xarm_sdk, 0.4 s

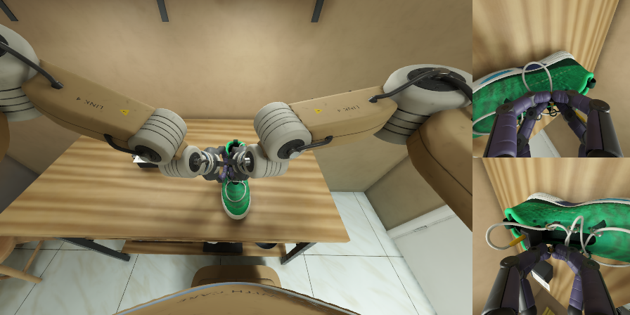R 439 16 110, 57 31 -76, -81 5 -59, 12, tips 0 -14 146, 0 14 147. L 449 33 97, 57 -34 -75, 79 -2 61, 1, tips 0 9 130, 0 -8 131. Base. Head 0 48. Camera 105 0 520, 67 0 -75, 0 -100 0
right.set_servo_cartesian([438.8, 16.0, 110.2, -142.1, 15.9, -81.2])
right.set_gripper_position(80)
right.move_thumb(0.0, -14.1, 145.9)
right.move_index(0.0, 14.4, 146.5)
left.set_servo_cartesian([448.6, 32.5, 96.9, 140.6, 14.7, 76.4])
left.set_gripper_position(4)
left.move_thumb(0.0, 9.0, 130.3)
left.move_index(0.0, -8.2, 130.7)
base.move(0.0, 0.0, 0.0)
head.move(-0.1, 48.0)

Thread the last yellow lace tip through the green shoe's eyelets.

right.set_servo_cartesian([438.9, 16.2, 109.8, -142.1, 15.9, -81.2])
right.set_gripper_position(11)
right.move_thumb(0.0, -9.1, 145.9)
right.move_index(0.0, 9.4, 146.5)
left.set_servo_cartesian([448.7, 32.5, 96.7, 140.6, 14.7, 76.5])
left.set_gripper_position(0)
left.move_thumb(0.0, 5.2, 128.0)
left.move_index(0.0, -1.4, 126.8)
base.move(0.0, 0.1, 0.0)
head.move(-0.1, 47.8)
